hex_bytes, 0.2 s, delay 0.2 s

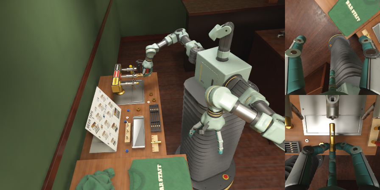R -58 1022 1472, -25 97 -1, 47 13 87, 12, tips 0 -16 146, 14 8 146, -8 4 143. L 239 753 571, 0 100 0, -98 0 21, 142, tips 0 82 147, 71 -41 147, -71 -41 147. Base. Camera 1204, -5 65 76, 100 8 0

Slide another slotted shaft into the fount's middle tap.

800800800800800800FFF8008017F38008008007F2801803800800800800800800000800800800800800800800800800800800800
